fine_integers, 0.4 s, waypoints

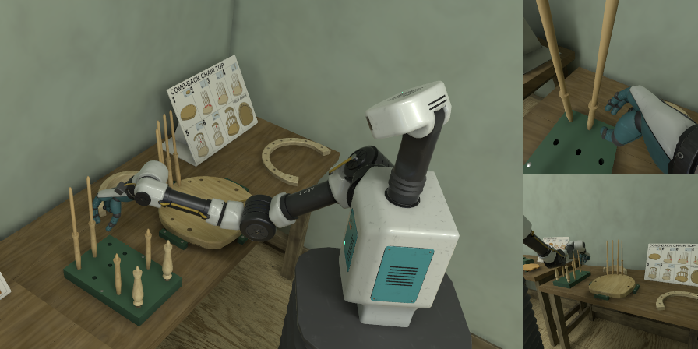R 684 -338 136, 22 31 -93, 85 -52 3, 31, tips 15 23 124, 24 70 125, 6 70 125, -10 40 66, -21 39 60. Base. Camera 348 838 1244, -6 -80 -60, -99 -1 12
68422,-33764,13595,-25570,-14399,-5260,3133,1486,2345,12417,2403,6956,12546,638,7000,12517,-985,3998,6608,-2106,3901,5961,0,0,0

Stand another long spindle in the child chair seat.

69949,-30868,12499,-25572,-14428,-5422,2572,1486,2745,12417,2403,6456,12546,638,6500,12517,-990,3989,6606,-2074,3906,5968,0,-4,1
